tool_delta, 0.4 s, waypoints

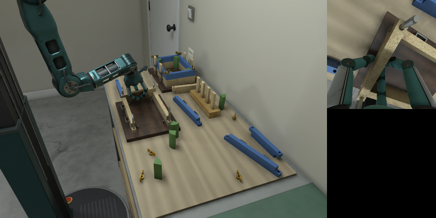R -133 643 1061, 21 97 9, 28 2 -96, 16, tips 0 -27 152, 9 5 147, -10 6 148. Base. Camera 709, -1 56 83, 100 2 0

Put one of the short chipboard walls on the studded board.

R499500499500500500527t500493500i515509505m484509504 B500500500
